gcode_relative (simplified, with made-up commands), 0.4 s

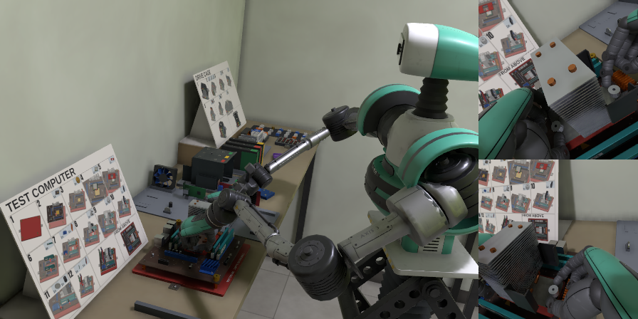R 490 -199 877, 16 69 -70, 98 -20 2, 10, tips 15 29 124, 15 64 125, 6 43 75, -10 40 66, -22 40 59. L 515 -95 862, -3 -14 -99, -95 31 -2, 6, tips 17 -33 107, 18 -63 109, 6 -44 63, -10 -41 57, -22 -41 52. Base. Camera 434 1057 1565, -1 -94 -35, -99 -3 10

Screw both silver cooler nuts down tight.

T2 G91 G1 X-0.3 Y-0.2 Z0.6 A-0.1 B-0.4 C17.2 S5.5
T2 M100 (thumb) 0.0 -0.2 -1.2
